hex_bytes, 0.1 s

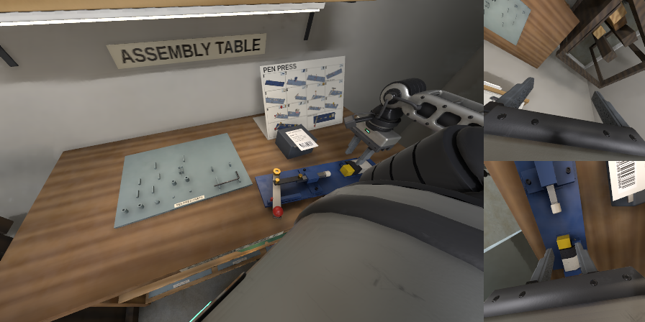R 372 382 368, 0 100 0, -23 0 97, 41. L -480 -102 -26, -40 88 25, -65 -8 -76, 110. Base. Head -39 48. Camera 1338, 0 74 67, 100 0 0

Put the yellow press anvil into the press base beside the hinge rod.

8F584B7A7800800800A13800800800800800800000800800800800800
